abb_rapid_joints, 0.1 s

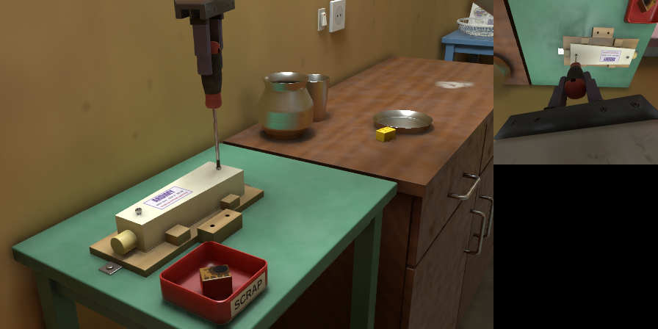R joints 30 115 -84 85 -66 98 43, 752 148 1010, -1 0 -100, -26 97 0, 31. Torso joints 535. Base. Camera 243 770 1179, 54 -75 -39, -82 -57 -3
MoveAbsJ [30.3,114.7,-83.5,85.2,-65.5,98.4,42.8], vmax, fine, tool0;
g_MoveTo 30.9;
Set_torso [534.8];
Set_base [0.0,0.0,0.0];

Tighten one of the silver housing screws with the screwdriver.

MoveAbsJ [31.0,114.9,-84.1,85.9,-65.0,97.4,74.2], vmax, fine, tool0;
g_MoveTo 21.4;
